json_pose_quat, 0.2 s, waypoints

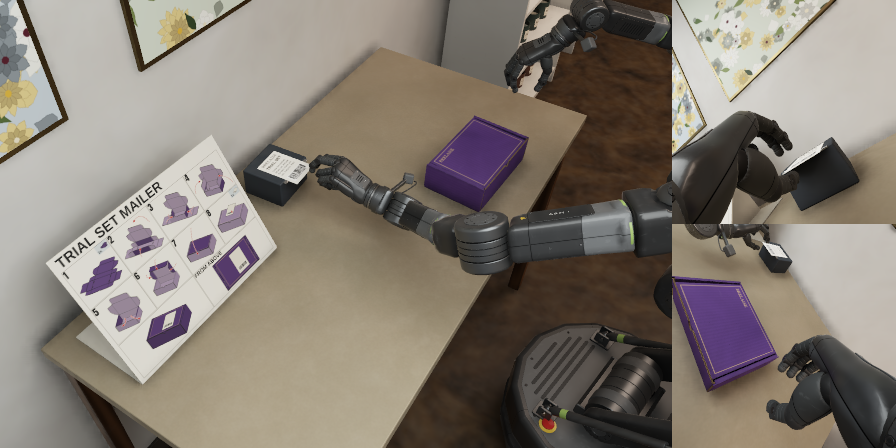R 530 -146 180, 0 0 -100, 74 67 0, 40, tips 15 19 124, 21 74 125, 4 74 125, -13 75 122, -28 77 109. L 743 377 92, 85 22 -48, -46 -12 -88, 28, tips 15 -26 124, 24 -69 125, 6 -68 125, -10 -40 66, -22 -39 59. Base. Camera -47 1148 1089, 48 -50 -73, -72 -69 0
{"right": {"position": [0.530, -0.146, 0.180], "rotation": [0.000, -0.406, -0.914, 0.000], "gripper": 0.040, "thumb": [0.015, 0.019, 0.124], "index": [0.021, 0.074, 0.125], "middle": [0.004, 0.074, 0.125], "ring": [-0.013, 0.075, 0.122], "little": [-0.028, 0.077, 0.109]}, "left": {"position": [0.743, 0.377, 0.092], "rotation": [0.402, -0.680, 0.527, -0.313], "gripper": 0.028, "thumb": [0.015, -0.026, 0.124], "index": [0.024, -0.069, 0.125], "middle": [0.006, -0.068, 0.125], "ring": [-0.010, -0.040, 0.066], "little": [-0.022, -0.039, 0.059]}, "base": [0.000, 0.000, 0.000]}

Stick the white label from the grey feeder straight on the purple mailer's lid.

{"right": {"position": [0.530, -0.147, 0.179], "thumb": [0.016, 0.019, 0.124], "middle": [0.004, 0.075, 0.125], "little": [-0.028, 0.077, 0.110]}, "left": {"position": [0.743, 0.376, 0.086], "rotation": [0.406, -0.679, 0.524, -0.315], "gripper": 0.031, "thumb": [0.015, -0.024, 0.124], "index": [0.024, -0.070, 0.125], "middle": [0.006, -0.070, 0.125], "ring": [-0.010, -0.040, 0.067], "little": [-0.022, -0.039, 0.060]}}
